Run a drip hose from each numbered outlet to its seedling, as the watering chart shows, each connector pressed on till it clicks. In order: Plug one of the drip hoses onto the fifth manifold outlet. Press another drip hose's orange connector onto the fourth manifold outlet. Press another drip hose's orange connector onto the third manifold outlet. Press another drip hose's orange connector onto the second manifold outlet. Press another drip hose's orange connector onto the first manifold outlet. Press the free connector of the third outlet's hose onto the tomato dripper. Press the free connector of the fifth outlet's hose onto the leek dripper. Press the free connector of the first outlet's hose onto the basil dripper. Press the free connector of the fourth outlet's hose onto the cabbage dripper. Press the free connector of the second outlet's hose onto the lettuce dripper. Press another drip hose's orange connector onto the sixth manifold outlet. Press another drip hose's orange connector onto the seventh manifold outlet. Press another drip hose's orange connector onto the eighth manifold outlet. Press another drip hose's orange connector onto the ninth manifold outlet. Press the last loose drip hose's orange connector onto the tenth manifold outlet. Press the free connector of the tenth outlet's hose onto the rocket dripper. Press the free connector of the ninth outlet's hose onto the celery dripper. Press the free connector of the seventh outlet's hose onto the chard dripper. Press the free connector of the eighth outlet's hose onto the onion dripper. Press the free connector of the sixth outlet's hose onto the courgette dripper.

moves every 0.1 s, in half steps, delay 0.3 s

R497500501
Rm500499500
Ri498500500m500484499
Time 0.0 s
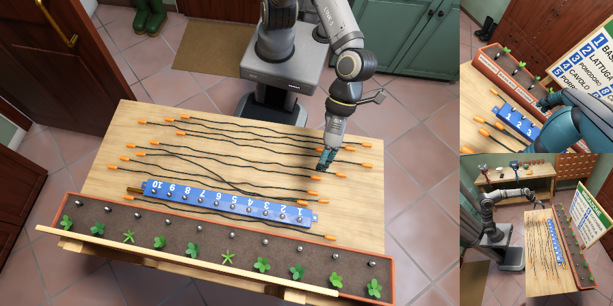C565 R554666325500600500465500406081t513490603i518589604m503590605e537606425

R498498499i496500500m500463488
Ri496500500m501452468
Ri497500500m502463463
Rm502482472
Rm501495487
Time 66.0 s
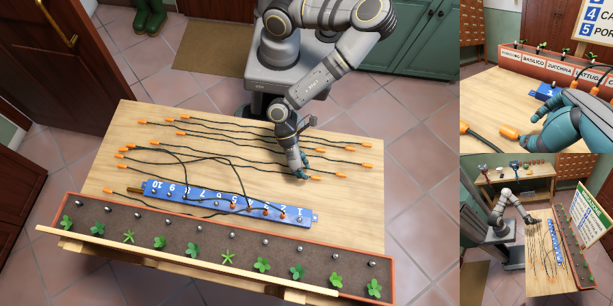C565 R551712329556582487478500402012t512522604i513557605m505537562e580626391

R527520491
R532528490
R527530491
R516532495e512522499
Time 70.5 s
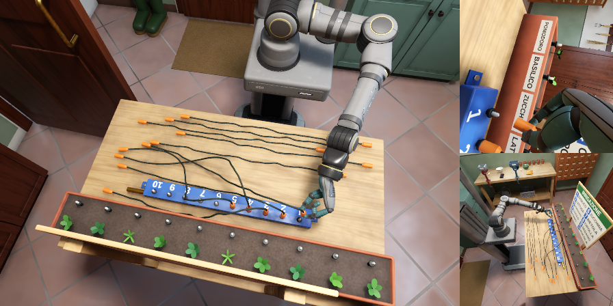C565 R542698293427560467538495408003t513528604i513548605m505538553e594650403

hold
hold
hold
hold
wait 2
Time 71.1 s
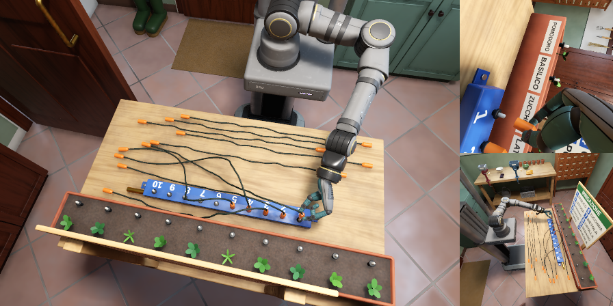C565 R542700293426558466538496408003t513528604i513548605m505538553e594654402

hold
hold
hold
hold
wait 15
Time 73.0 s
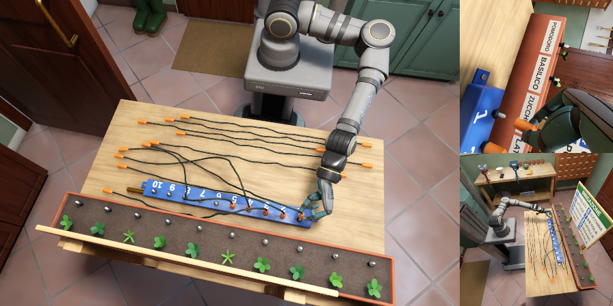C565 R542700293426558466538496408003t513528604i513548605m505538553e594654402

hold
hold
hold
hold
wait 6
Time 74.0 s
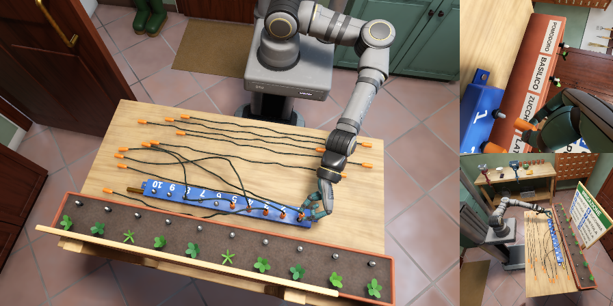C565 R542700293426558466538496408003t513528604i513548605m505538553e594654402

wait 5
R503510499495500509500
R504520500494500517500
R506526501494500517500
R502524501
R500522500
R498520499
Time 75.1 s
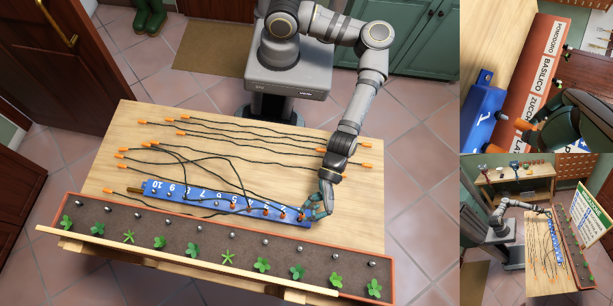C565 R543702293423553465539496408003t513528604i513548605m505538553e594655403

hold
hold
hold
hold
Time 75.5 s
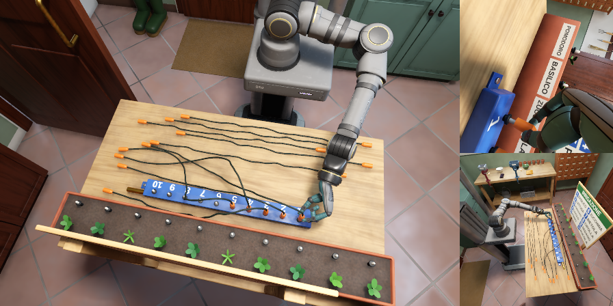C565 R543706292421550465539496408003t513528604i513548605m505538553e594658403

hold
hold
R496512503495500497500t505529486i506473486
R497522505489500495500t505531484i506471484
R496532507486500493500t505532483i506470483
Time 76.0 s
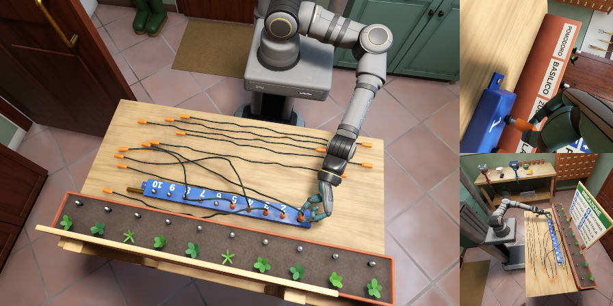C565 R543706293421550465539496408003t513528604i513548605m505538553e594658403

R496536507488500494500t506531484
R495532504
Rt506528486i507467481
R495514497508500502500
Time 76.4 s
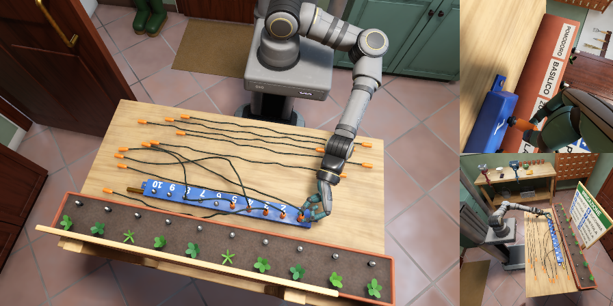C565 R543708293422550462538490408002t511530603i513549606m505538553e594666406

R498502495516500504500
R498498495
hold
hold
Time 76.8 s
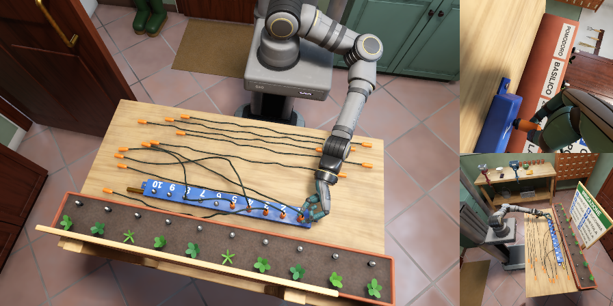C565 R543710293423549460538486409000t507533602i513552606m505538553e593671407

hold
hold
Rt505522490i505474487
Rt502508497i502490497
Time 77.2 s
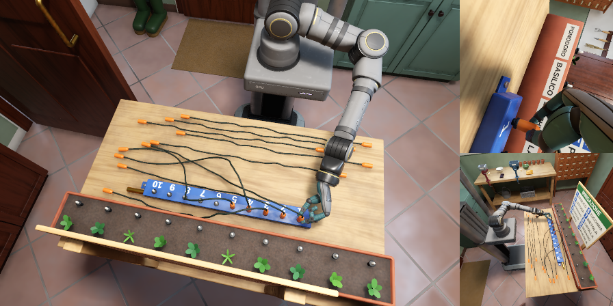C565 R543709293422550463538492408000t509532603i513551606m505538553e594664404

Rt500499500i500501500
R499502502t500499500i500501500
Rt500499500i499502500
Rt501498500i500502500
R498500499t502494500i500505499m500500501
Rt503493501i500504499m500501503
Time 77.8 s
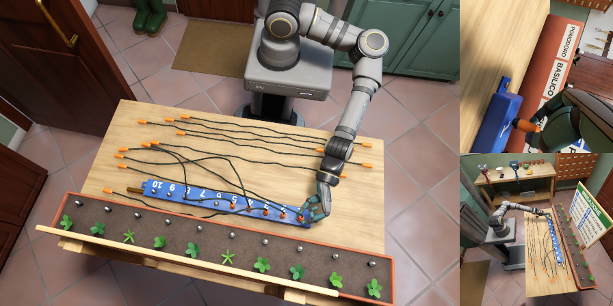C565 R543709293422551463538492408004t508529603i513553606m505538553e594664404

Rt503495501i500502499m500499504
Rm500498507
Ri500499500m500499504
Rt501499500m500501503
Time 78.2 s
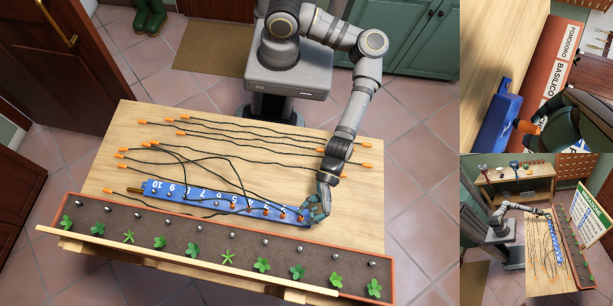C565 R543710293422551463538492408011t510524604i513558605m505539554e594664404

Rm500500502
R500498500m500500502
R504496502
R523484512m500500502
R545468523
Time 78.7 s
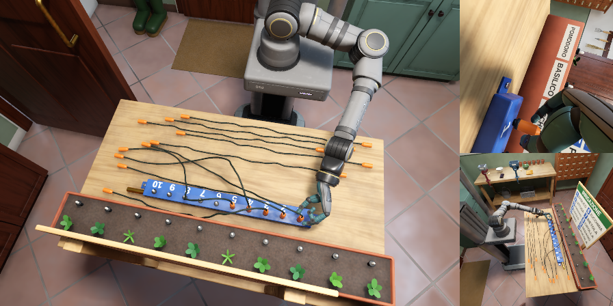C565 R543710293422551463538492408012t512522604i513557605m505537560e594664404

R561444531
R565426531
R556404526
R545386521
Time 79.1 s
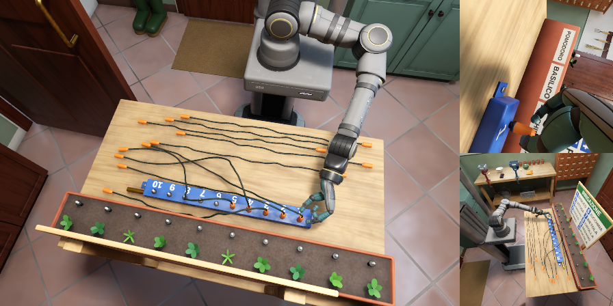C565 R546707295422551463538492408012t512522604i513557605m505537562e595657405

R536372518
R529374517
R519410512
R506454505
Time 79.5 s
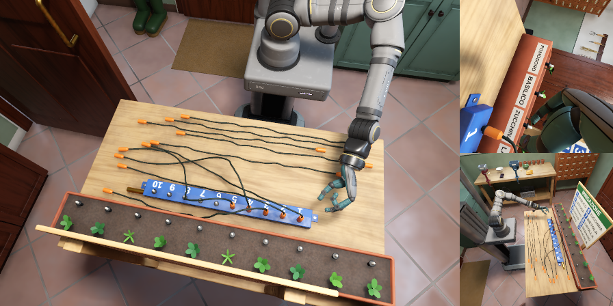C565 R557692299422551463539492408012t512522604i513557605m505537562e591630408

hold
hold
hold
hold
